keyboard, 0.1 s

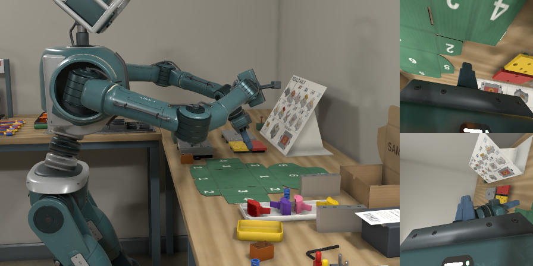R 188 234 1815, 26 3 96, 39 91 -14, 0. L 180 470 1946, 44 90 6, -13 0 99, 0. Base. Camera 1386, 0 21 98, 100 0 0

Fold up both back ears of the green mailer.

R> d15 f4 s9 i3 e5 j8
